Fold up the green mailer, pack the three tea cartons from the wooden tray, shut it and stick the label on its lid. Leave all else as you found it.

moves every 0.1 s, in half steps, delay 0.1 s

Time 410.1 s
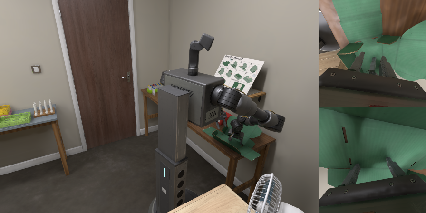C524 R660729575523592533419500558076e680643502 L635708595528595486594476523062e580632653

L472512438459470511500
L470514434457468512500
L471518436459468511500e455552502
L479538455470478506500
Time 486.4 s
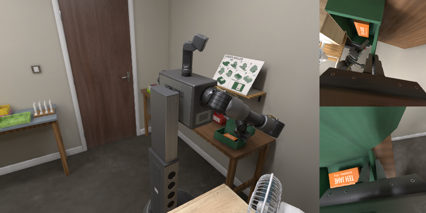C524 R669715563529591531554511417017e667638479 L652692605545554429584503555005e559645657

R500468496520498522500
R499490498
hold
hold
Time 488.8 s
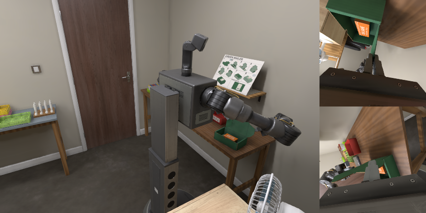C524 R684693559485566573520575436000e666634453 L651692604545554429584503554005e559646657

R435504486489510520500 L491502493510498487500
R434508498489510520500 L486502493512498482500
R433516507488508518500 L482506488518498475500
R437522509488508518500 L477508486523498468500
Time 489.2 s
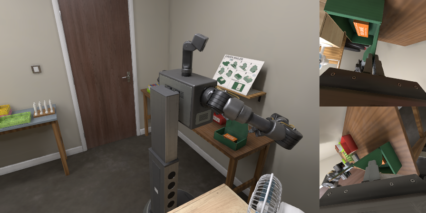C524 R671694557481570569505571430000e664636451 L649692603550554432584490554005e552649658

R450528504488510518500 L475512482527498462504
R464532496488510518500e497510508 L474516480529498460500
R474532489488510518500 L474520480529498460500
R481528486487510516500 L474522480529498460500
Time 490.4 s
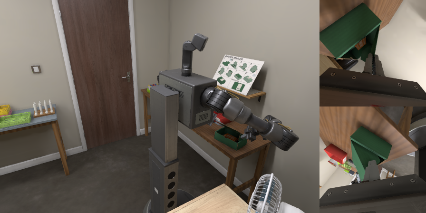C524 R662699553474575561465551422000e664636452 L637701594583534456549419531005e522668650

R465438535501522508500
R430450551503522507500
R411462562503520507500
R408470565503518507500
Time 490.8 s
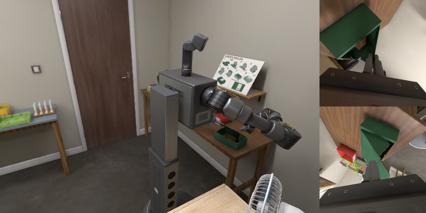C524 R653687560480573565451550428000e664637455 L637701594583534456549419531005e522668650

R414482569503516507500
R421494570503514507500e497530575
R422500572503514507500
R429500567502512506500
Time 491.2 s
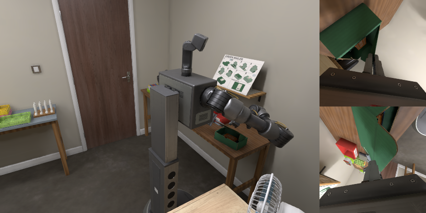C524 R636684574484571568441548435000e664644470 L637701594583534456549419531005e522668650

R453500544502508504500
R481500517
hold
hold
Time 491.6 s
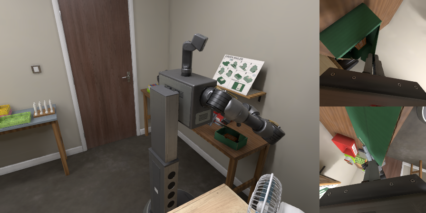C524 R628684582486570570437548439000e662647477 L637701594583534456550419531005e522668650

hold
R491512495 L500502500499500503500
R482526488
R476540484498498494500
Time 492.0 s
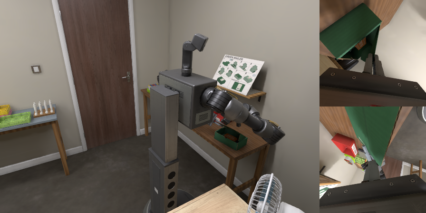C524 R627685581485570570437548439000e661649475 L637701594583534456550419531005e523668651

R478548483495496489500 L500502500499500503500
R485556489493496488500
R493562494491496489500
R504558500491496489500
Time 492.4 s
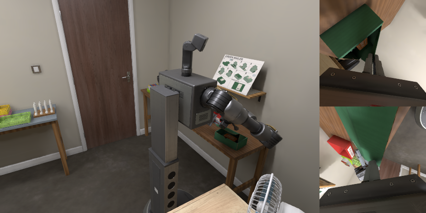C524 R624694579489573568441550437000e657654475 L637702594582536456551419530005e523668651

R511552506490494487500
R517544510490494487500
R519536514491496489500
R518534512491496489500 L503496501498498496500
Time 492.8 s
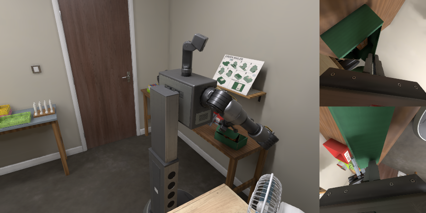C524 R626702580493577564448552432000e656656479 L637702594582536457551420530005e523668651

R517532510491496489500 L499500498501500491500
R511526506492498492500 L493506494505500487500
R503522501 L490512491510502483500
R496518495 L490514491512502482500
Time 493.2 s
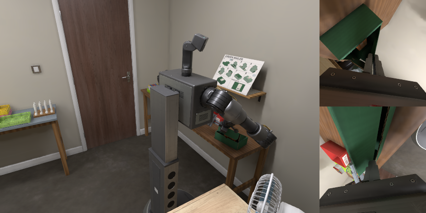C524 R629707582496580560453551429000e655656482 L637703594585532459545415528005e521670648

R493514494 L490514491512502482500
R493510494 L490516491511502485500
R495502493 L491516493510502487500
R499460492502498495500 L491514495507502491500
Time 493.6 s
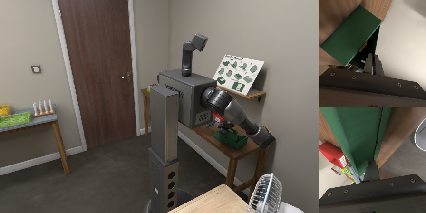C524 R627710581497580559452551428000e654658481 L636705593589525461535409521005e518673645

R509422492503496488500
R538424497504492479500
R564456501504488474500e531458491 L497506499
R563494499502490480500
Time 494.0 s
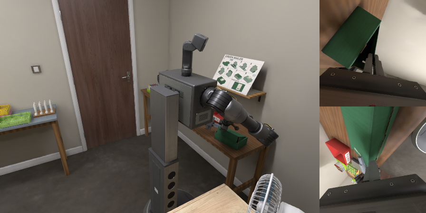C524 R631698580502579561461557428000e660650481 L635706593589523461532407519005e517673645

R546516496502494484500
R522520495 L497504499501500502500
hold
hold
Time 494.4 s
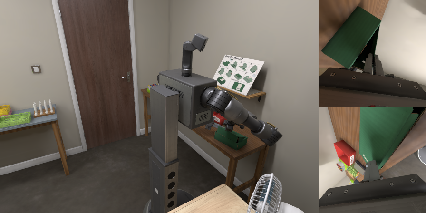C524 R639700579507578562469561427000e660651477 L635706593589523461532407518005e517673645

hold
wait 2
R499498503
hold
hold
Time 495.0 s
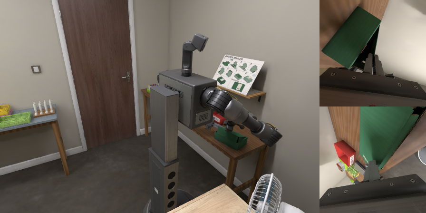C524 R639700579507578562469561427000e660650478 L635706593589523461532407518005e517673645

hold
R500504500500498500500 L499506498501500502516
R500506500500496500500
R500508500
R500506500500498500500 L498506501
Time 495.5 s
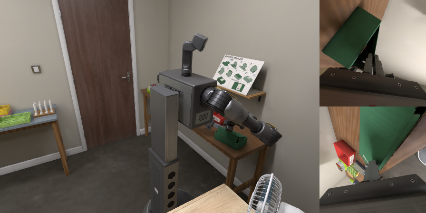C524 R639701580506578562470561427000e660651477 L635706593589523461532407518013e517673644

R500504500500498500500 L491502510
R500504500 L480502524
L470502537
R497506499 L467498545
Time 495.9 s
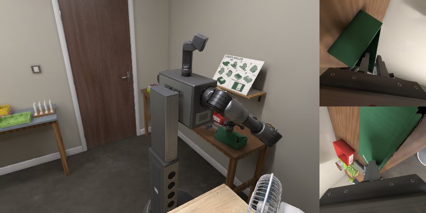C524 R639701580506578563471561427000e660651477 L632707596589524461532407518021e514672647

R497514497494492502500 L475484539
R493524494489486505500 L488468529
R493528494487482505500 L496458521e493472529
R493528494486480504500 L498454520
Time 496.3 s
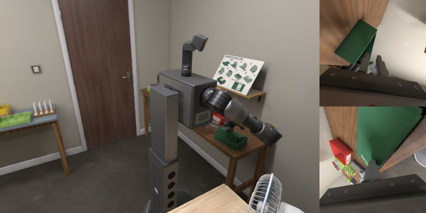C524 R638704579500580559474558422000e660650479 L628703603589524461533407518021e510667652

R493526494489480505500 L496456521
R494526496489480505500 L495460519
R497526497489480505500 L497472512
R499524498490480507500
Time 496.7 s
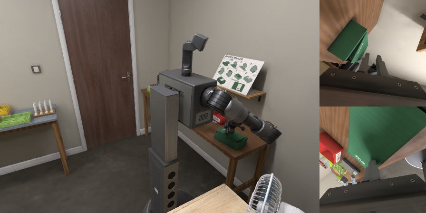C524 R637709578490585552484550415000e661648483 L627694607589524461533407518021e508662657

R499522498492484506500
R500518500493488505500
R500510500496492502500
hold
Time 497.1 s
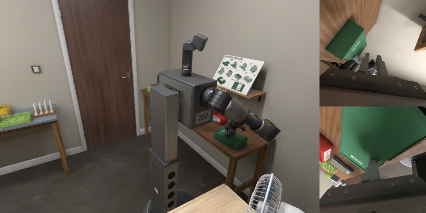C524 R637713578481587546491545411000e661647486 L627694607589524461532407518021e508662657

hold
hold
hold
R512476486497510499536 L498502512508498518479
R525450472496520500500 L494502522516498539500
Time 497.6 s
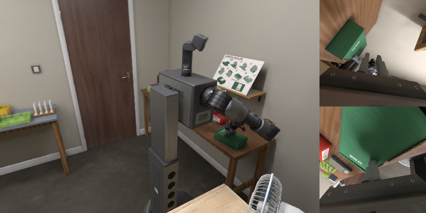C524 R637713578481587546492545411000e662647485 L627694607589525461534408518021e509661658

R537440469491538499500 L490498528521496550500
R543450473489550500500 L486500530522496552500
R544458477487558499500e520460511 L485500530523496553500
R547458478485560500500e529436522 L484500533523496553500
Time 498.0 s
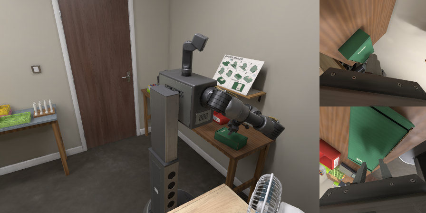C524 R644702572493590544467539414036e666640483 L625694612576557469562422507000e519649667

R545458479485560500500e536412535 L485498532523494553500
R543460478487556499500e533402538 L485498532521494550500
R528476484491536499500e520432526 L490498524514496533500
R512490493
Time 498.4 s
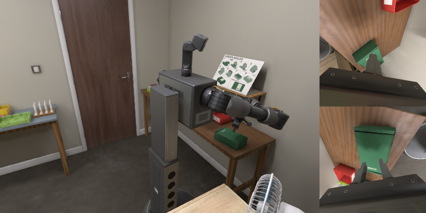C524 R653694567509593535437533430036e672623489 L622693619554582482584445500000e538637671

hold
hold
hold
R500500500 B500500502
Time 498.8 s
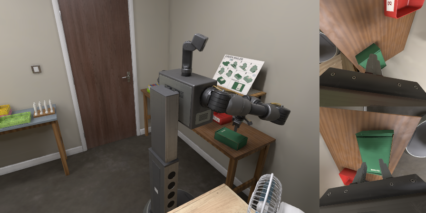C524 R653694567510594533435532431036e672623490 L622693620551584483586448500000e539637671

B500500507
B500500516
B500500525
L496500502 B500500533
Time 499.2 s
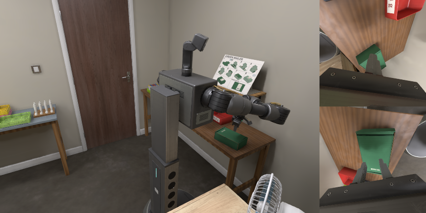C524 R652694571509594534437532429036e674623496 L619694622551585485586449502000e533637671

R497500503 B500500540
B500500547
L498498501 B500500554
B500500560
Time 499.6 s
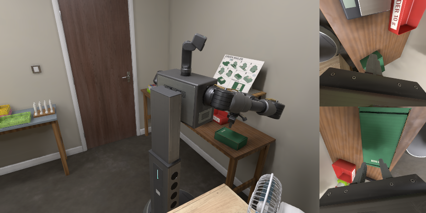C524 R645694586505594535447532421036e676623516 L605694633553585492585449514000e512637670

B500500566
L498500501 B500500571
B500500574
R498500501 B500500578
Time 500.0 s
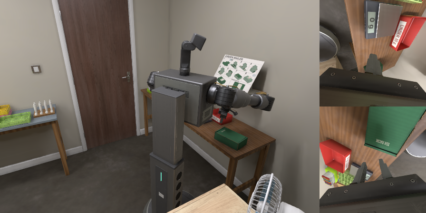C524 R630694608497594535464532412036e675623546 L581693645553584502580448531000e482637662

B500500579
B500500581
B500500581
L497500499501500502500 B500500580
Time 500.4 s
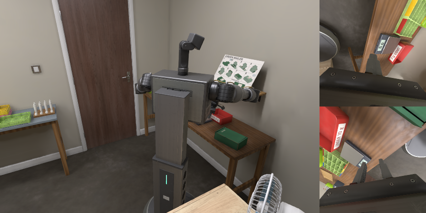C524 R606694629489594533487532406036e665623581 L550693653551584515570448549000e449637645

B500500579
B500500578
L502500499 B500500576
B500500571
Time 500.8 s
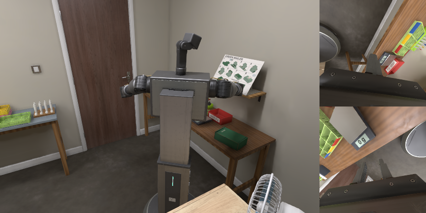C524 R579694643481594529510532406036e647623610 L518694653545585527557449565000e423637622

B500500567
R502498499 B500500562
B500500557
L502498499 B500500549
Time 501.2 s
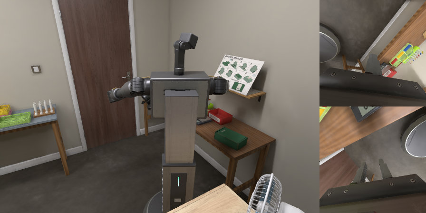C524 R554694650476594525528532409036e629623631 L492694648539585536543449575000e407637599

R502500499 B500500542
B500500534
L503500501 B500500527
B500500519
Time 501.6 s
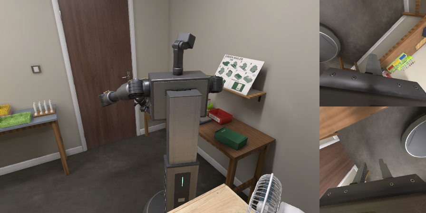C524 R538694652473594522539532414036e616623641 L478693642534585540533449579000e399637584

R502500499 B500500510
R504500500 L503500501 B502500504
B508500504
B518500508
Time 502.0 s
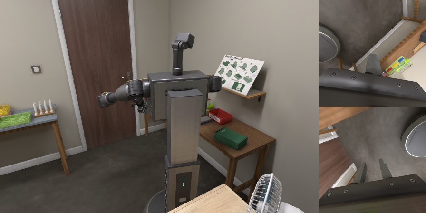C524 R535694652472594521542532415036e614623644 L475693641533585542531449580000e398637583

B529500513
B540501516
B548501520
R495502504 B555501522
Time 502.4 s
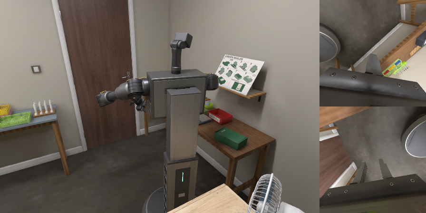C524 R527693666471594520545532417036e604623664 L467693652531585543527449581000e392637592

B560501525
L499500498 B564502527
B566502528
B565502527
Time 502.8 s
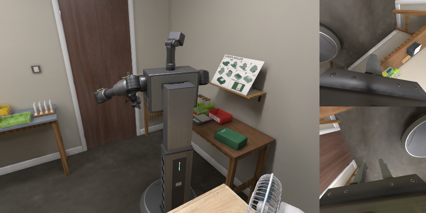C524 R509693691470594518552532421036e586623696 L451693673527585545521449583000e380637607

B563502526
B559502524
B553501521
R503498497 B546501518
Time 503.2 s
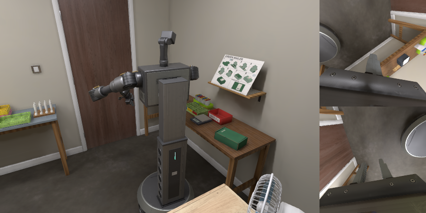C524 R490694716469594515558531425036e567623725 L433694693524585547514449585000e369637621

L504498498 B537501516
B527501512
B517500506
hold
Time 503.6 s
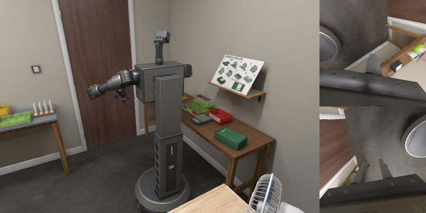C524 R478694729468594513561531428036e557623739 L422694703522585548510449586000e363637627

hold
hold
L499498498
hold
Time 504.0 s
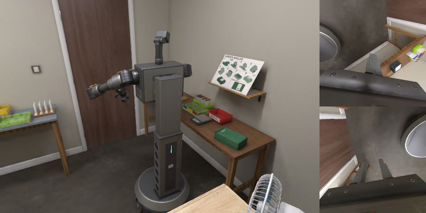C524 R479693728468594514561532428036e557623739 L423693703522585548510449585000e363637628

hold
hold
hold
hold
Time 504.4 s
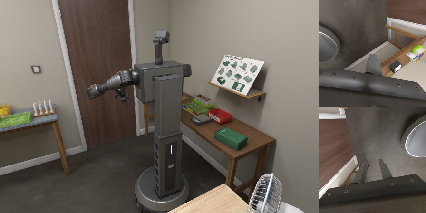C524 R478694729468594514561532428036e557623739 L422694703522585548510449585000e362637627

hold
hold
R505496542505524507500e513480505
R510490580511550515500e526478506
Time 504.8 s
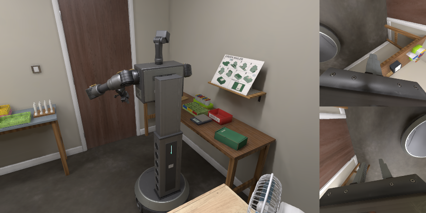C524 R478694729468594514560532427036e558622739 L422694703522585548510449585000e362637627

R514484605513564521500e532486504
R516486604513564521500
R517486606513564521500
R515486602513564521500
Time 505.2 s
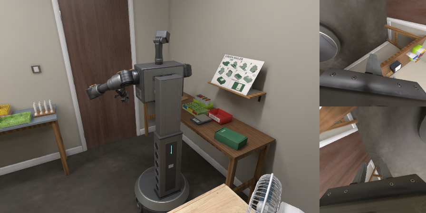C524 R481691749467587536520544413036e563620739 L422693703522585548510449585000e362637627

R515486602513564521500
R517486601514566518500
R520486602514566518500
R519486601515564520500
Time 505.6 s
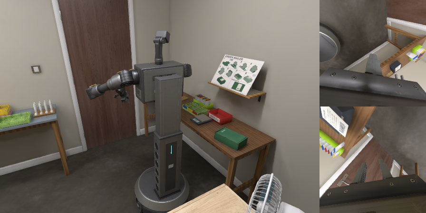C524 R484688770477579557475552418036e561622739 L422693703522585548510449585000e362637627

R521486600515564520500
R521488595512562519500
R524498588511556517500
R526512576510546513500
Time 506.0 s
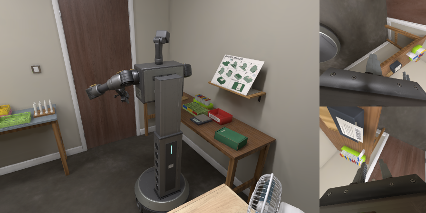C524 R489686790495572570437552442036e554624738 L422694703522585548510449585000e362637627

R531534558508532509500
R535554542504518505500
R538570529
R537570521501500502500
